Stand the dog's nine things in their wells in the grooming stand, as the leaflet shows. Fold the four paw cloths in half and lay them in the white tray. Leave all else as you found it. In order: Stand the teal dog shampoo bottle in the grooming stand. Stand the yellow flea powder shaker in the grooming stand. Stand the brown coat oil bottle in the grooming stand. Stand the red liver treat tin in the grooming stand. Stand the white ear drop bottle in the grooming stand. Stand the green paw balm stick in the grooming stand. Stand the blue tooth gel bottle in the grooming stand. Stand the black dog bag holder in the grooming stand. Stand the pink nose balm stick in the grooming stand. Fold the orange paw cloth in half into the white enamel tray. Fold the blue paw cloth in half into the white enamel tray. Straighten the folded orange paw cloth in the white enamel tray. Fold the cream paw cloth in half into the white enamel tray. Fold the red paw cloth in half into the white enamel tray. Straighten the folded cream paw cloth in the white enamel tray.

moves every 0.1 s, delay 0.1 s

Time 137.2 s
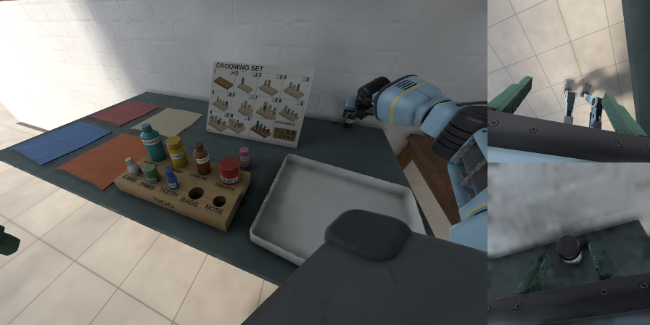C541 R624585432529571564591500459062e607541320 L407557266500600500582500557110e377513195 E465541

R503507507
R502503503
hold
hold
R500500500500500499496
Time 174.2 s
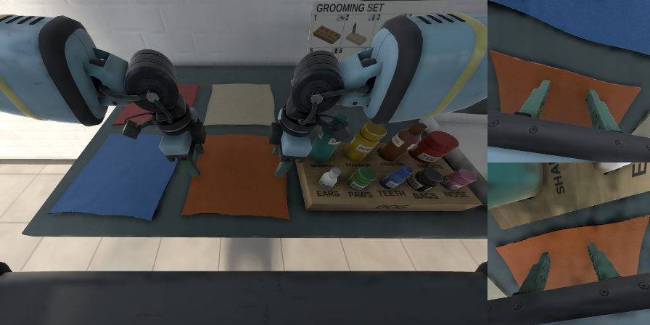C554 R518587313490599500498500400058e596515289 L468587314510600500502500600058e392515287 E500554

R500512499e496501502 L500512500
R500511500e499501501 L500511501
R500508500 L500508500
R501507500 L500506500
R500505500 L500505500
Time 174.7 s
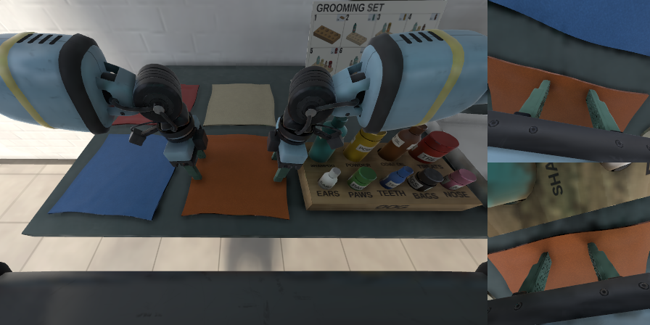C554 R518592312490600500498500400058e595516290 L468592314510600500502500600058e393518287 E500554

R500503500 L500504500
R500502500 L500502500
R500503500 L500502500
hold
hold
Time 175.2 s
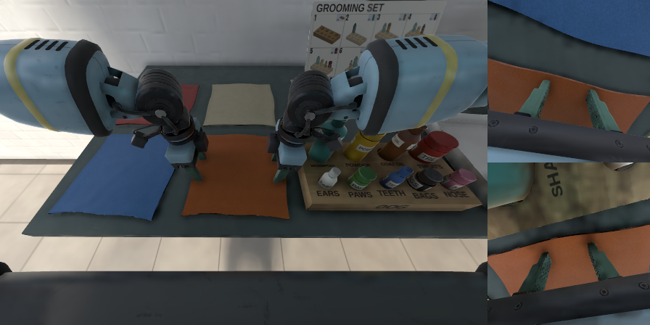C554 R518593312490600500498500400058e595517290 L468593314510600500502500600058e393519288 E500554

R500502500500500500496 L500501500500500500496
hold
hold
R500502500500500500496
hold
R500502500500500500496 L500501500500500500496
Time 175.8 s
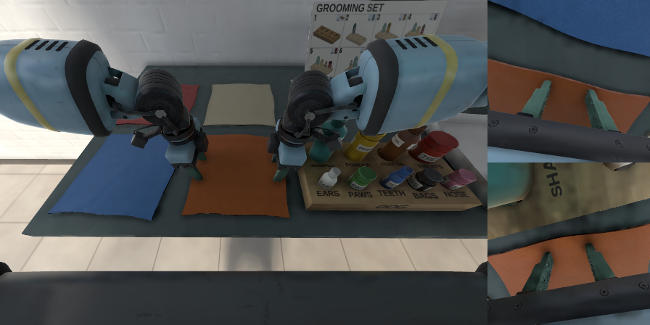C554 R518593312490600500498500400051e595517290 L468593314510600500502500600054e393518288 E500554

hold
L500501501500500500497
hold
hold
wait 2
R500502500500500500496 L500501500500500500496
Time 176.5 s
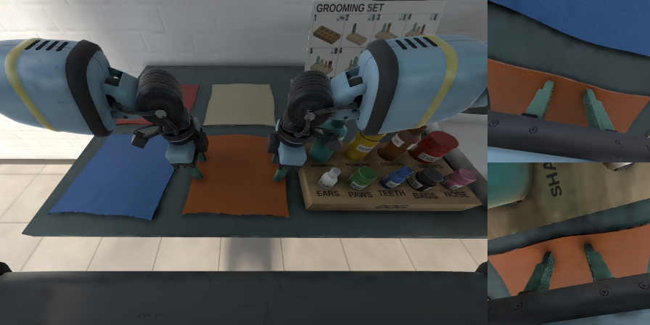C554 R518593312490600500498500400048e595517290 L468593314510600500502500600048e393519288 E500554

hold
R500502501500500500496 L500501501500500500496
hold
R500502501500500500497 L500501501500500500497
hold
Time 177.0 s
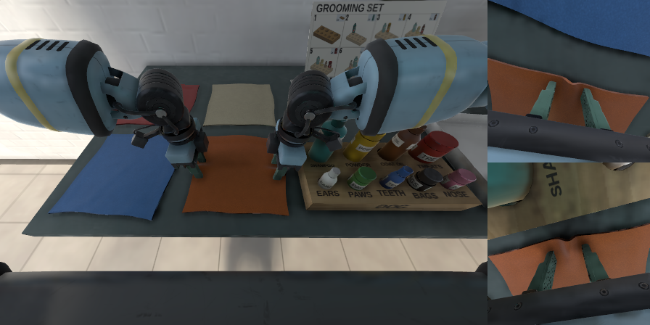C554 R518593312490600500498500400039e595517290 L469593314510600500502500600038e393519288 E500554

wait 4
R500502500501500500496 L500501500500500500496
hold
R500502501500500500496 L500501500500500500496
hold
R500502501500500500496 L500501501500500500497
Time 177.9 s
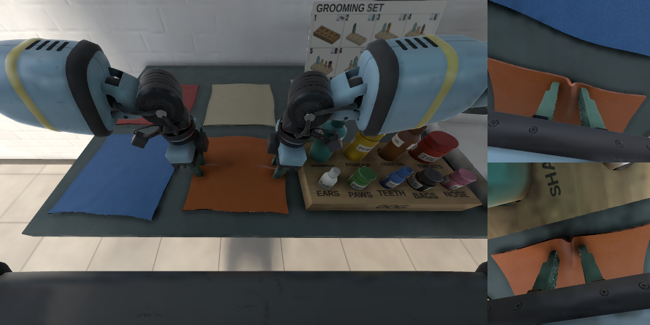C554 R518593312490600500498500400032e595517290 L469593314510600500502500600031e393519288 E500554

hold
hold
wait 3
R500502501500500500496 L500501500500500500496
hold
R500502500500500500496 L500501501500500499496
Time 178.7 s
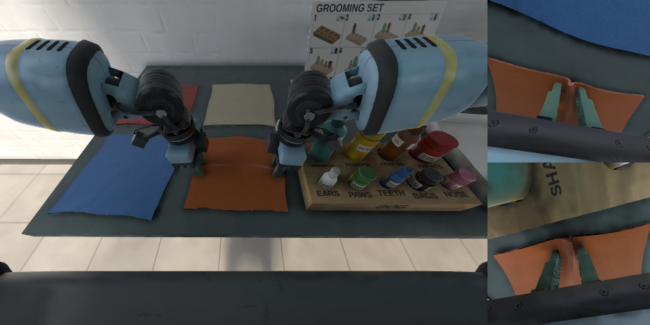C554 R518593312490600500498500400025e594517290 L469593314510600500502500600025e393519288 E500554

hold
R501502500500500500496 L500501500500500500496
hold
R500502501500500500497 L500501500500500500497
hold
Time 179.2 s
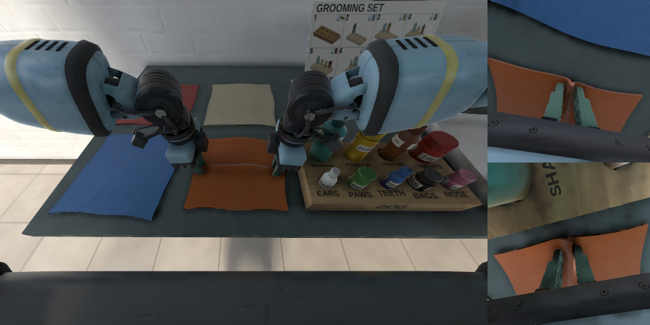C554 R518593312490600500498500400016e595517290 L469593314510599500502500600015e392519288 E500554

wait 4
R500502501500500500494 L500501501500500500495
hold
L500501500500500500497
R501502500500500500497
L500501500500500500497
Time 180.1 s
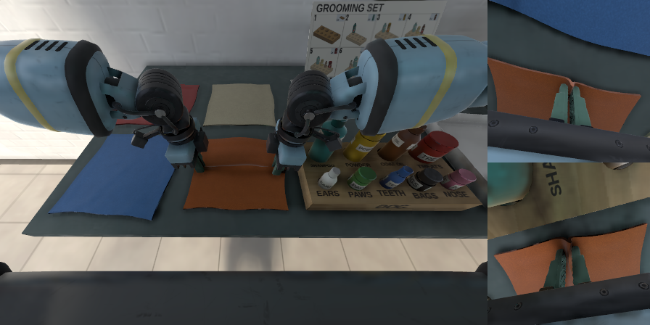C554 R518593312490600500498500400008e595517290 L469593314510599500502500600005e392519288 E500554

R500502501501500500497
hold
hold
hold
L500501500500500500504
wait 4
R501496501 L500495500
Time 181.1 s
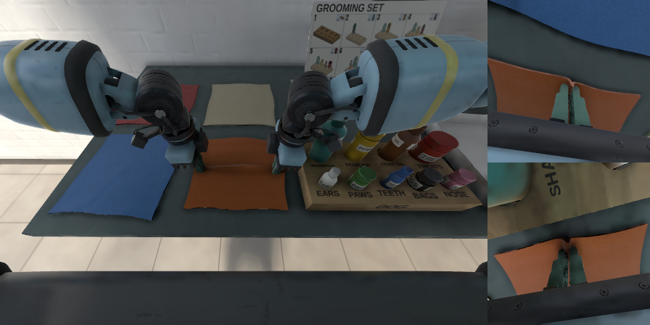C554 R518593312490600501497501400005e595517290 L469593314510599500502500600005e392519288 E500554

R501488501 L499488500
R500480500499500500500 L499479501
R500474500 L500473500e500485495
R500471501 L500472500
R500471501 L500472500
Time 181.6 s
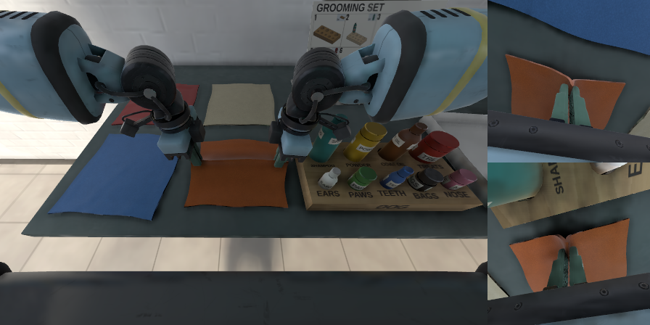C554 R518582312490600500497500400005e596512288 L468582313510599500502500600005e392513285 E500554

R500471501e500484494 L500472501
R500471501 L500472501
R500471501 L500472501
R500472502 L500472503
R500472505 L500472504
